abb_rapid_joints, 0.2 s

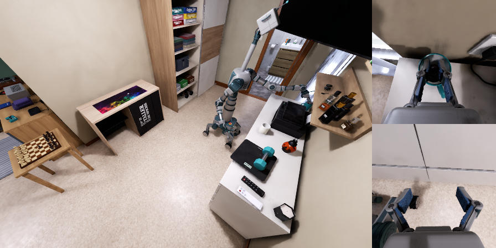R joints -23 -9 37 88 70 -39 92, 247 -363 447, 73 6 -68, 9 -100 0, 96. L joints 73 4 26 41 -7 -58 161, 834 374 888, 75 4 -66, 5 -100 1, 18. Torso joints 267. Base. Camera 404 -1577 1789, -43 55 -71, 79 61 0
T_ROB_R: MoveAbsJ [-22.5,-8.9,36.7,87.7,70.4,-39.5,91.9], vmax, fine, tool0;
T_ROB_R: g_MoveTo 96.0;
T_ROB_L: MoveAbsJ [73.2,3.8,25.8,40.8,-7.4,-57.8,160.5], vmax, fine, tool0;
T_ROB_L: g_MoveTo 17.9;
Set_torso [266.5];
Set_base [0.0,0.0,0.0];

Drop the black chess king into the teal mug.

T_ROB_L: MoveAbsJ [73.2,3.7,25.7,40.9,-7.5,-57.9,160.6], vmax, fine, tool0;
T_ROB_L: g_MoveTo 29.1;
